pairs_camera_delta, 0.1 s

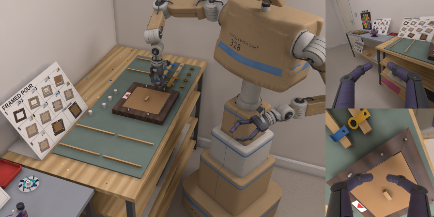R -31 -121 1900, 0 80 60, 57 49 -66, 27, tips 0 -22 130, 0 22 131. L 312 109 1449, -91 41 -10, -34 -57 74, 34, tips 0 25 146, 0 -25 146. Base. Camera 1937, 1 -79 -61

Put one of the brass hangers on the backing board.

R: position x=+33 y=-27 z=+36 rotation rx=+0.4 ry=+16.3 rz=+12.3 grip=-1 thumb thumb_x=+0 thumb_y=+0 thumb_z=+0 index index_x=+0 index_y=+0 index_z=+0 | L: position x=+0 y=+0 z=+0 rotation rx=+0.0 ry=+0.0 rz=-0.1 grip=+1 | base forward=+0 left=+0 turn_left=+0.0
